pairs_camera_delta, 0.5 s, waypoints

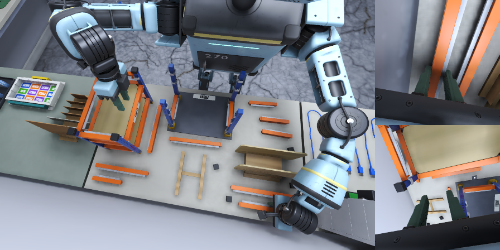R -217 -77 577, 1 53 85, 17 -84 52, 36. L 349 350 714, 5 34 94, 16 -93 33, 25. Base. Camera 834, -5 -34 -94

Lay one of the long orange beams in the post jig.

R: position x=+0 y=-1 z=+0 | L: position x=-130 y=-101 z=-88 rotation rx=-0.5 ry=-0.8 rz=-2.3 grip=-25 | base forward=+0 left=+0 turn_left=+0.0
